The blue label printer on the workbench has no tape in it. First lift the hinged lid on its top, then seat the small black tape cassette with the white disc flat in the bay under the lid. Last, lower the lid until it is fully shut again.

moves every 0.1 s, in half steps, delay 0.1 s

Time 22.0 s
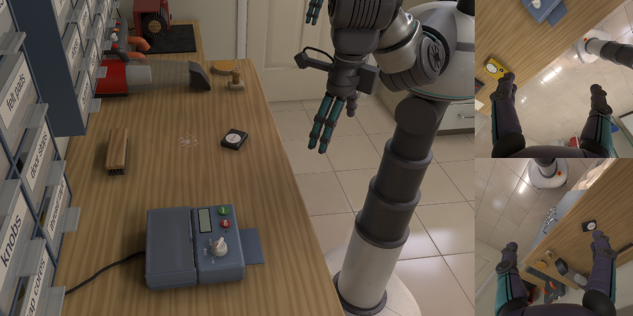C539 R549592494500600500441500420083t500450596i508549597m492549597e601538512 L535583370500600500559500580083t500550596i508451597m492451597e542540425

hold
L491510505500496502500t500496500i500504500m500504500
L473526511499490508500t500493500i500507500m500507500
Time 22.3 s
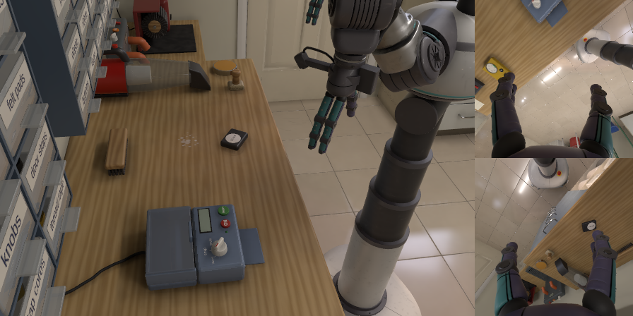C539 R549592493500600500441500420083t500450596i508549597m492549597e601539512 L534584370499600500559500581083t500549596i508451597m492451597e541540425

L452544518498484514500t500490500i500510500m500510500
L436560524498480518500t500489500i500511500m500511500
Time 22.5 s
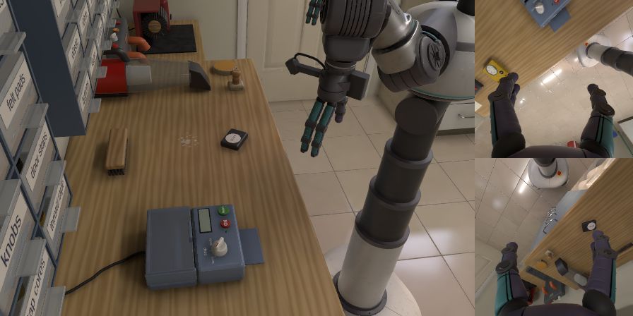C539 R549592494500600500441500420083t500450596i508549597m492549597e601539512 L527591373492600499552505585071t500542596i508459597m492459597e540542427

L429568527500478520500t500490500i500511500m500511500
L427570527501476522500t500492500i500505500m500505500e472530522
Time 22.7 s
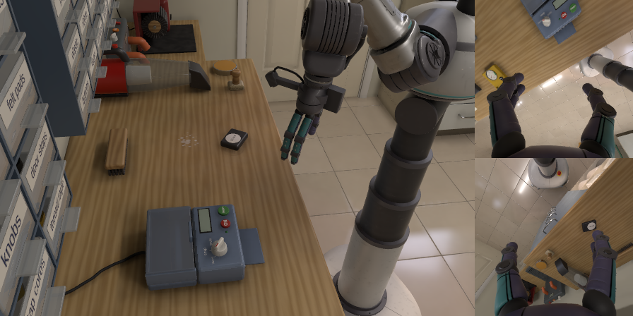C539 R549592494500600500441500420083t500450596i508549597m492549597e601539512 L519599376485599498543508590059t500536596i508465597m492465597e537544430

L429572527501476522500t500494500i500504500m500504500e472532518
L431572527503476522500t500499500i500501500m500501500e475530513
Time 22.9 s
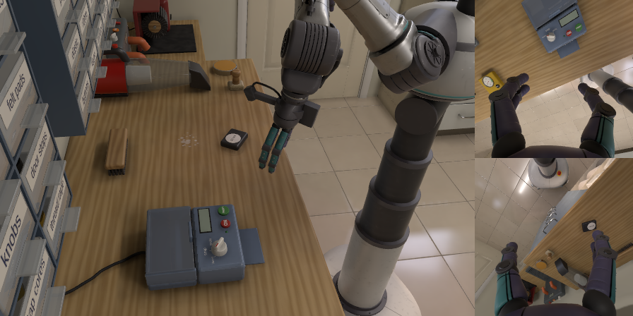C539 R549592494500600500441500420083t500450596i508549597m492549597e601539512 L512605378479598497536511593056t500533596i508466597m492466597e534548432

L431574525503478522500t500494501i500510500m500510500e474530505
L432578523503478522500t500504500i500501500m500501500e476530499
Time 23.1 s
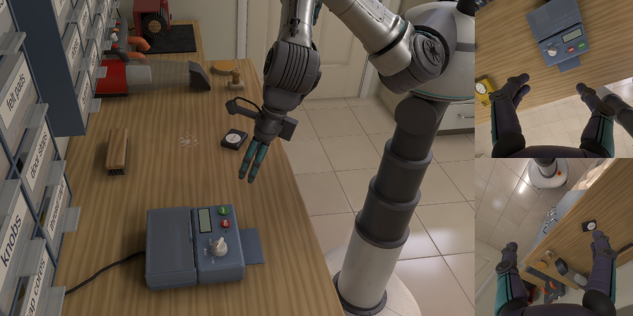C539 R549592494500600500441500420083t500450596i508549597m492549597e601539512 L504613381471596496527512595053t500533597i508468597m492468597e531551433

L436580520505478524500t500501500i500502500m500502500e475534493
L438582520507478523500t500498499i500502499m500502499e474538487
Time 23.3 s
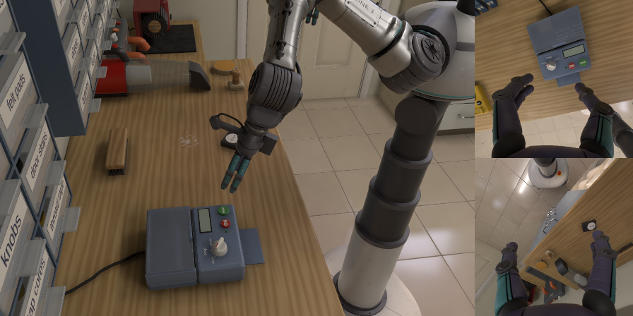C539 R549592494500600500441500420083t500450596i508549597m492549597e601539512 L497622383463593495518513598052t500533597i508470597m492470597e528555432

L445578515507480521500t500482497i500514498m500514498e475540481
L455572510506482519500t500499500i500499500m500499500e477542481
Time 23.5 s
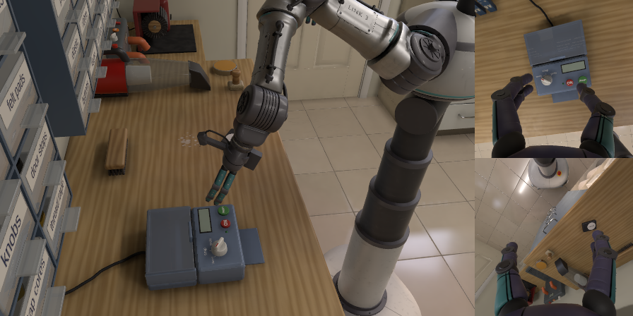C539 R549592494500600500441500420083t500450596i508549597m492549597e601539512 L491631385457590494509511599044t500529596i508473596m492473596e525560430

L468560504506486515500t500502499
L480544500503490512500t500508501
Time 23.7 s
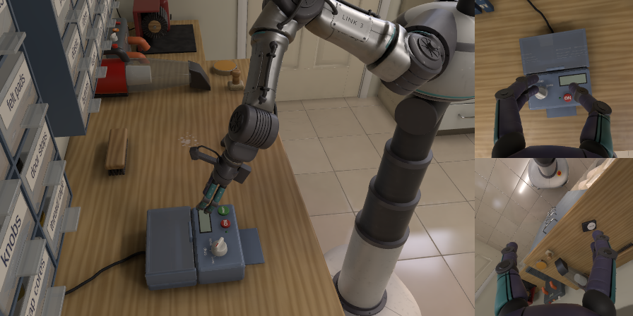C539 R549592494500600500441500420083t500450596i508549597m492549597e601539512 L487638386452587493502509600042t500527596i508474597m492474597e523564428

L488524499501494508500t500504500
L496508500
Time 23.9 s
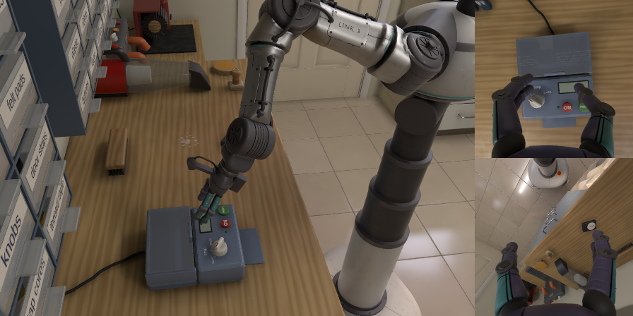C539 R549592493500600500441500420083t500450596i508549597m492549597e601539512 L485641386449586492499508600049t500531596i508470597m492470597e522567427

hold
hold
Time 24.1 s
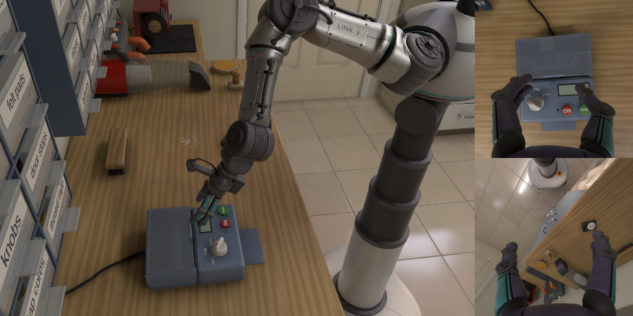C539 R549592494500600500441500420083t500450596i508549597m492549597e601539512 L485642386449586492499509600050t500531596i508470597m492470597e522567427

L500502500
L494514499
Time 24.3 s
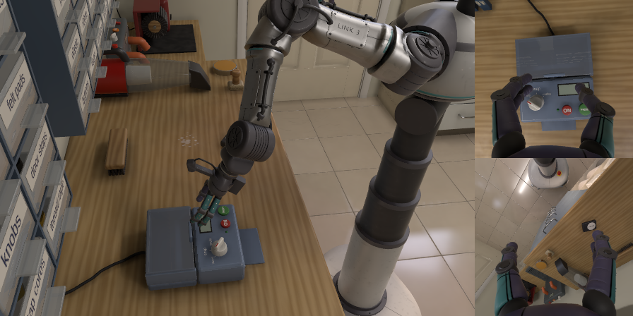C539 R549592494500600500441500420083t500450596i508549597m492549597e601539512 L485642386449586492499509600050t500531596i508470597m492470597e522567427

L488528499
L484538498
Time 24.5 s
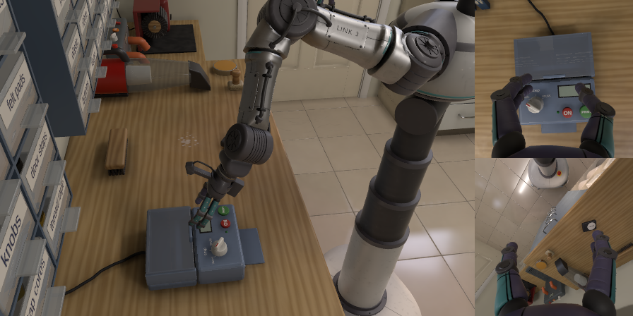C539 R549592494500600500441500420083t500450596i508549597m492549597e601539512 L484645385449586492499509600050t500531596i508470597m492470597e521569426

L484542498
L488536499
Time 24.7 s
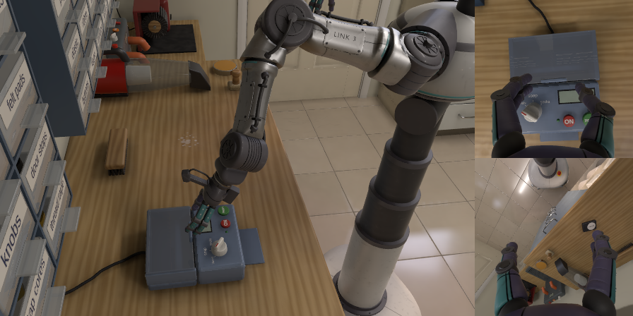C539 R549592494500600500441500420083t500450596i508549597m492549597e601539512 L481651385449586492499509600050t500531596i508470597m492470597e520573424

L492528499t500498500i500501500m500501500
L494518499t500495500i500505500m500505500
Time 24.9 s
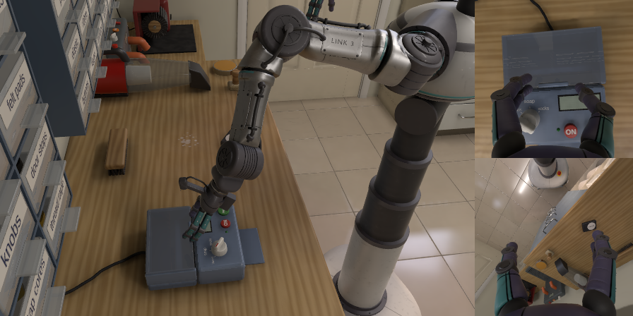C539 R549592494500600500441500420083t500450596i508549597m492549597e601539512 L481653385449586492499508600050t500531596i508470597m492470597e519576423

L498510500
L500504500i500505500m500505500
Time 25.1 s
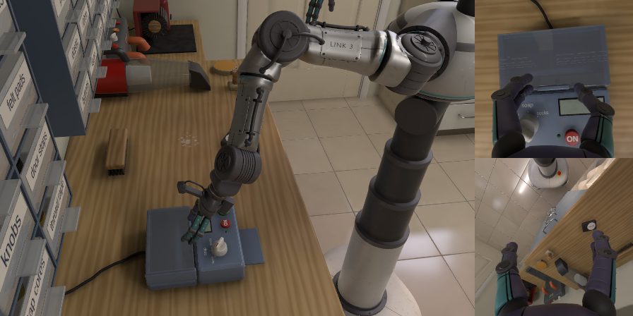C539 R549592494500600500441500420083t500450596i508549597m492549597e601539512 L480655385449586492499509600042t500527596i508473597m492473597e519577423

Lt500496500i500505500m500505500
Lt500499500i500501500m500501500
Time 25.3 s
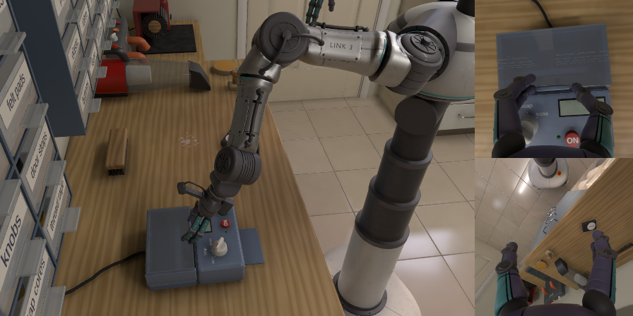C539 R549592494500600500441500420083t500450596i508549597m492549597e601539512 L480655385449586492499509600040t500526596i508475597m492475597e519577423

L500498500t500494499i500504499m500504499
L498492500t500491498i500507499m500507499
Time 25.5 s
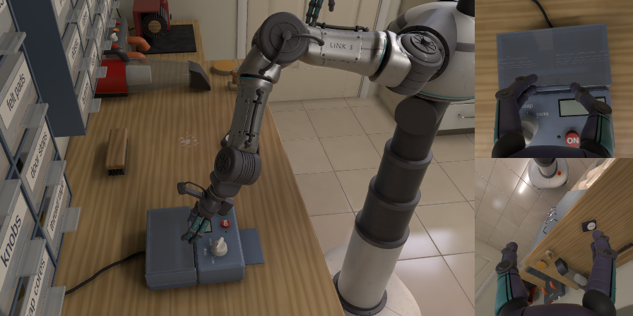C539 R549592494500600500441500420083t500450596i508549597m492549597e601539512 L480654385449586492499509600036t500524596i508477597m492476597e519577423

L498484500t500487497i500509498m500510498
L496476500t500489498
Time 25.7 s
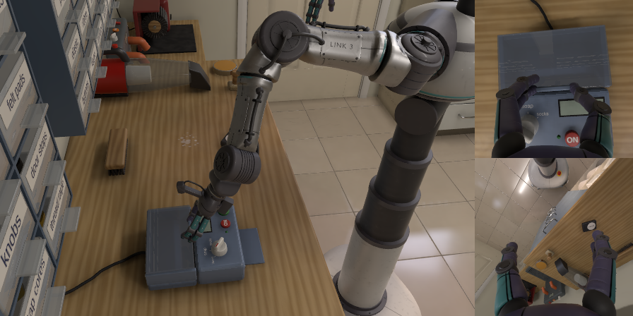C539 R549592494500600500441500420083t500450596i508549597m492549597e601539512 L480653385449586492500509600033t500523596i508481596m492476597e519576423

L490468497500498500500t500489498i500506499m500512498
L483462496t500491498i500502500m500510498
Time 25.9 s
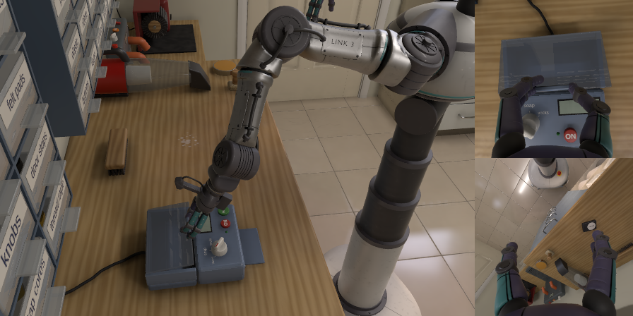C539 R549592494500600500441500420083t500450596i508549597m492549597e601539512 L479650385449586492499509600030t500522596i508485595m492476597e520574423

L479460497t500494499i500499501m500508499e505480505
L473462495t500496499i500497501m500507499e502488504
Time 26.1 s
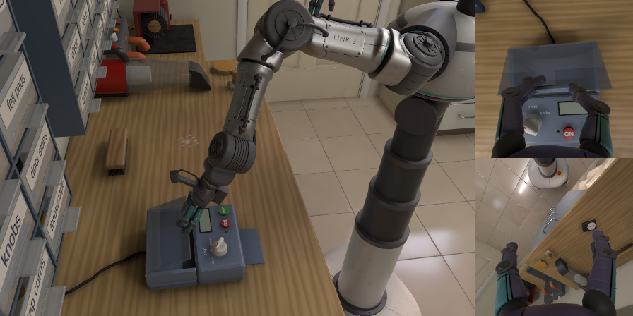C539 R549592494500600500441500420083t500450596i508549597m492549597e601539512 L476644385449586492499509600030t500522596i508485596m492476597e520572424

L469466494t500497500i500496501m500506500e502494500
L467470494t500497500m500505500e500502498
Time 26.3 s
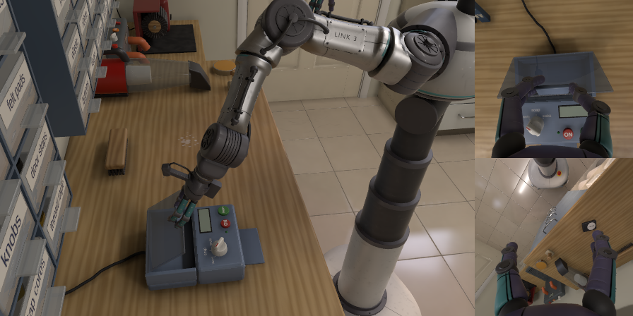C539 R549592494500600500441500420083t500450596i508549597m492549597e601539512 L473642384449586492499509600032t500523596i508483596m492476597e520571423

L463474495t500498500i500497501
L459478495i500498500
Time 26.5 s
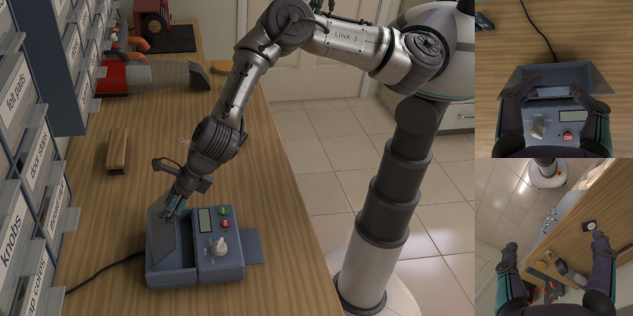C539 R549592493500600500441500420083t500450596i508549597m492549597e601539512 L468638383449586492499509600033t500523596i508481597m492476597e520572423

L457484493t500497499
L455490494
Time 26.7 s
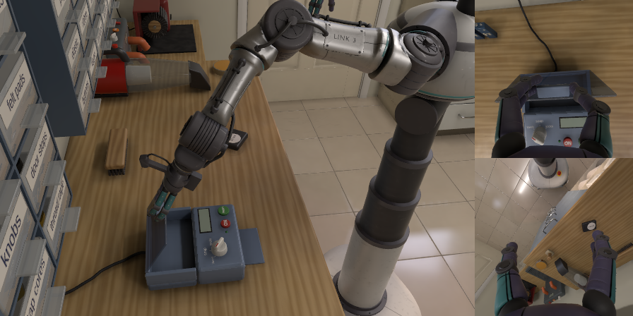C539 R549592494500600500441500420083t500450596i508549597m492549597e601539512 L463637382449586492499509600034t500523596i508481596m492476597e520574422

L457496493t500495499i500501500m500506499
L461500495t500493499i500503500m500508499
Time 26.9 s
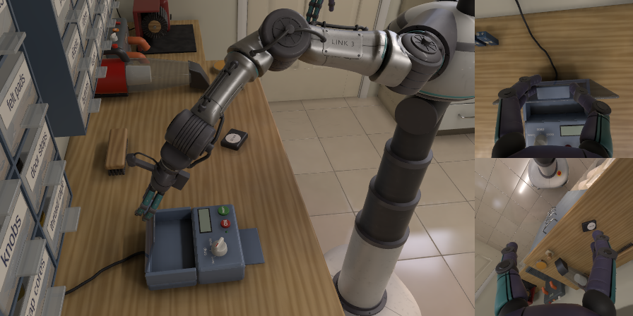C539 R549592494500600500441500420083t500450596i508549597m492549597e601539512 L459636382449586492499509600033t500523596i508481596m492476597e519578420

L465502494t500491498i500504499m500510498
L475504495t500492498
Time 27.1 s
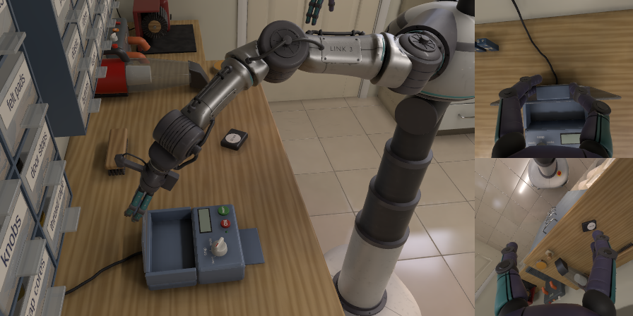C539 R549592494500600500441500420083t500450596i508549597m492549597e601539512 L455637381449586492499509600032t500523596i508483596m492476597e519583417

L486504498t500495499i500501500m500506499
Lt500498500i500499501m500502500
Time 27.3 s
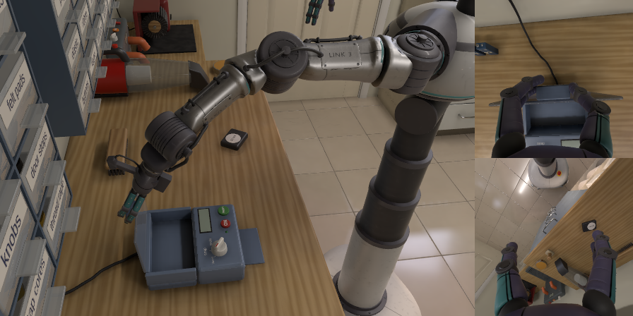C539 R549592494500600500441500420083t500450596i508549597m492549597e601539512 L453637381449586492499509600031t500522596i508484596m492476597e519585416

L498500500t500501500i500498501m500499500
Lt500501500i500497500
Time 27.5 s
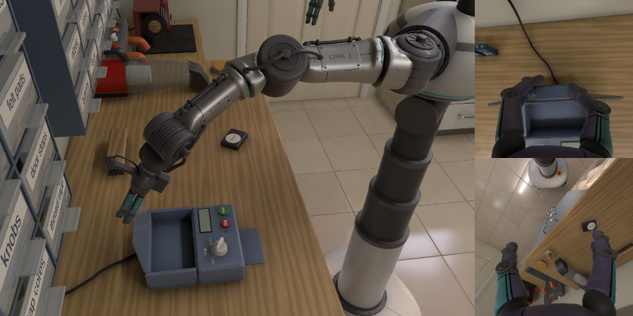C539 R549592494500600500441500420083t500450596i508549597m492549597e601539512 L453637381449586492499509600033t500523596i508483596m492474597e519585415

Lt500501500m500499500
Lt500502500i500497500m500499500
L500498500t500503500i500496500m500497500
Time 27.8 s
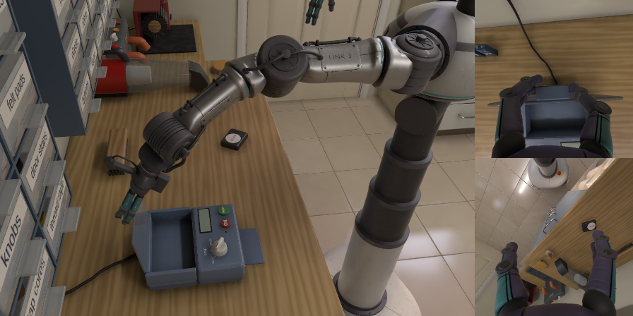C539 R549592494500600500441500420083t500450596i508549597m492549597e601539512 L453637381449586492499509600035t500524596i508481596m492474597e519585415

Lt500504500i500496500m500496500
Li500495500m500497500
